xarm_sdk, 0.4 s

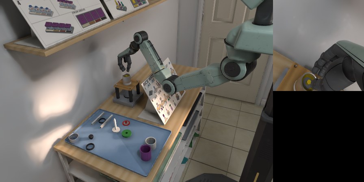R 778 -63 253, 0 0 -100, 100 5 0, 15, tips 19 40 149, 31 71 150, 8 76 151, -13 51 70. Base. Camera -70 902 877, 53 -66 -53, -80 -59 -6
arm.set_servo_cartesian([778.3, -62.6, 253.2, 179.9, 0.0, 93.1])
arm.set_gripper_position(109)
arm.move_thumb(19.1, 39.7, 149.3)
arm.move_index(30.9, 71.2, 150.0)
arm.move_middle(8.5, 76.0, 150.8)
arm.move_ring(-13.3, 50.9, 69.6)
base.move(0.0, 0.0, 0.0)

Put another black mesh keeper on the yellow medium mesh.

arm.set_servo_cartesian([778.2, -62.6, 265.6, 180.0, 0.0, 93.1])
arm.set_gripper_position(100)
arm.move_thumb(19.1, 39.7, 148.3)
arm.move_index(30.9, 72.3, 150.0)
arm.move_middle(8.5, 72.5, 149.6)
arm.move_ring(-13.2, 48.4, 79.3)
base.move(-0.1, 0.0, 0.0)
